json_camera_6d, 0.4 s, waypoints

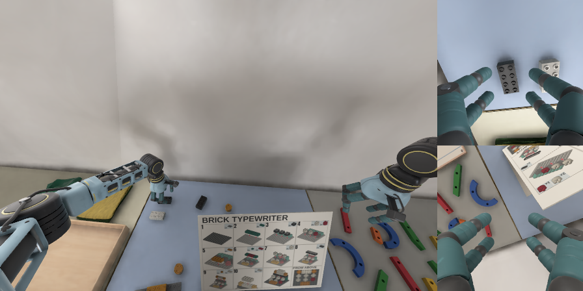R 410 185 446, 0 74 67, -87 -33 36, 46, tips 19 -31 131, 19 31 131, -19 31 131, -19 -31 131. L -257 236 730, 0 75 66, -22 65 -73, 46, tips 18 31 131, 19 -31 131, -19 -31 131, -19 30 131. Base. Camera 737, 0 -74 -67
{"right": {"position": [0.410, 0.185, 0.446], "rotation": [-0.484, 0.588, -0.648, -0.875, -0.326, 0.358], "gripper": 0.046, "thumb": [0.019, -0.031, 0.131], "index": [0.019, 0.031, 0.131], "middle": [-0.019, 0.031, 0.131], "ring": [-0.019, -0.031, 0.131]}, "left": {"position": [-0.257, 0.236, 0.730], "rotation": [0.975, 0.146, -0.167, -0.222, 0.648, -0.728], "gripper": 0.046, "thumb": [0.018, 0.031, 0.131], "index": [0.019, -0.031, 0.131], "middle": [-0.019, -0.031, 0.131], "ring": [-0.019, 0.030, 0.131]}, "base": [0.000, 0.000, 0.000]}

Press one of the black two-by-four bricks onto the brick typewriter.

{"right": {"position": [0.410, 0.185, 0.445], "rotation": [-0.485, 0.589, -0.647, -0.874, -0.329, 0.357], "gripper": 0.046, "thumb": [0.019, -0.031, 0.131], "index": [0.019, 0.031, 0.131], "middle": [-0.019, 0.031, 0.131], "ring": [-0.019, -0.030, 0.131]}, "left": {"position": [-0.273, 0.252, 0.756], "rotation": [1.000, 0.014, -0.021, -0.025, 0.672, -0.740], "gripper": 0.046, "thumb": [0.018, 0.031, 0.130], "index": [0.019, -0.031, 0.131], "middle": [-0.019, -0.030, 0.131], "ring": [-0.019, 0.030, 0.130]}, "base": [0.000, 0.000, -0.001]}
